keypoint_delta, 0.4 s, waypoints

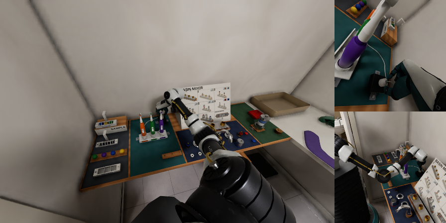R -33 552 628, 3 98 20, -99 1 10, 13, tips 15 27 124, 15 66 125, 7 44 75, -10 40 66, -21 39 60. Base. Head -44 39. Camera 636, 1 64 77, 100 -1 0

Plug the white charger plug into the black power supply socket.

R500500500493500501508500499t500506500i500494500m500500500r500500500l500500500 B500500500 E501500
